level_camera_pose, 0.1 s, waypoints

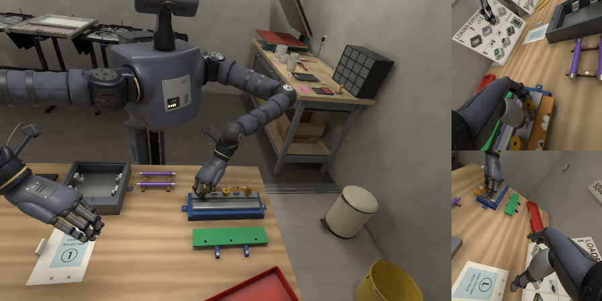R -278 473 294, 0 100 0, 100 0 -8, 96, tips 15 -12 123, 21 106 124, 4 106 125, -13 107 122, -28 104 102. L 5 602 534, 0 100 1, 59 -1 81, 20, tips 14 -29 124, 24 -65 125, 6 -64 125, -10 -42 56, -22 -42 51. Base. Camera 670, 8 61 78, 99 -13 0
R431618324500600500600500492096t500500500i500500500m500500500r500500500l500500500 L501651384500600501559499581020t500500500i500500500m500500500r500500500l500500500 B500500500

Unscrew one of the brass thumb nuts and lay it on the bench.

R430618324500600500600500490096 L501651384501600500524499597005t502488497i499505498m500505498r500501501l501501501
